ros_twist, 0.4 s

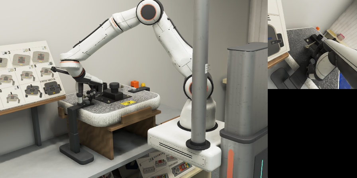R 588 203 255, 7 -5 -100, 34 -94 7, 20, tips 24 37 155, 25 94 157, 8 62 105, -14 57 93, -30 56 83. Base. Camera -692 1026 748, 72 -64 -27, -67 -74 -3

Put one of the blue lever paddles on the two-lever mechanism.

twist: {linear: {x: -0.004, y: -0.027, z: 0.088}, angular: {x: 0.00, y: -0.01, z: -0.10}}
gripper: {position: 0.018}
thumb: {thumb_x: 0.000, thumb_y: 0.003, thumb_z: 0.000}
index: {index_x: -0.003, index_y: 0.000, index_z: 0.000}
middle: {middle_x: 0.000, middle_y: 0.000, middle_z: 0.000}
ring: {ring_x: 0.000, ring_y: 0.000, ring_z: 0.000}
little: {little_x: 0.000, little_y: 0.000, little_z: 0.000}
cmd_vel: {linear: {x: 0.000, y: 0.000}, angular: {z: 0.000}}
